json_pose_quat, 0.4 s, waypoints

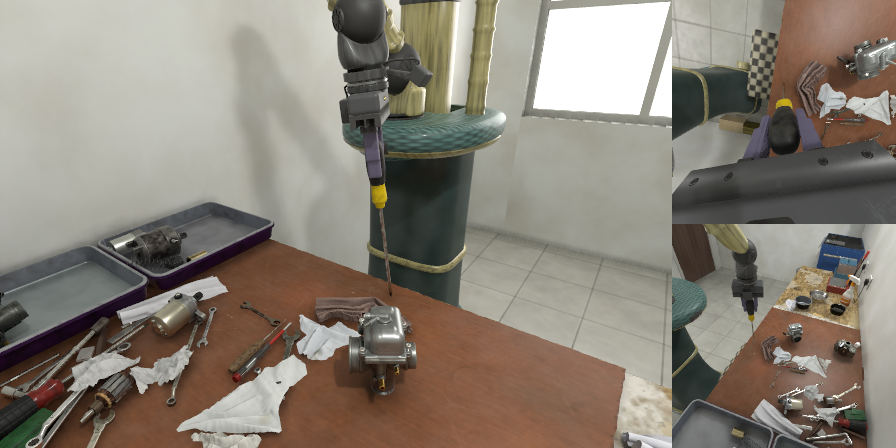R 379 154 252, -5 12 -99, 91 41 0, 33. Camera 924 500 437, -71 -57 -41, -61 79 -3
{"arm": {"position": [0.379, 0.154, 0.252], "rotation": [0.052, -0.541, -0.839, -0.035], "gripper": 0.033}}

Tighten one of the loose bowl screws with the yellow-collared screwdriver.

{"arm": {"position": [0.379, 0.155, 0.263], "rotation": [0.051, -0.539, -0.840, -0.035], "gripper": 0.024}}
